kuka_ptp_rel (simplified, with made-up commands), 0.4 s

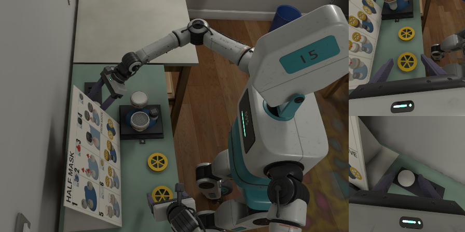R joints 84 43 -97 77 -96 37 6, 693 -206 881, 58 34 -74, 50 -86 0, 82. L joints 37 73 -44 127 -85 59 -32, 382 166 896, 16 -61 -78, -97 -26 0, 98. Torso joints 335. Camera 480 571 1975, -10 -57 -82, -99 -1 13

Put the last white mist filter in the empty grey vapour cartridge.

R: PTP_REL {A1 0.09, A2 0.04, A3 0.02, A4 0.08, A5 0.01, A6 0.10, A7 0.04}
R: GRIP(59.7)
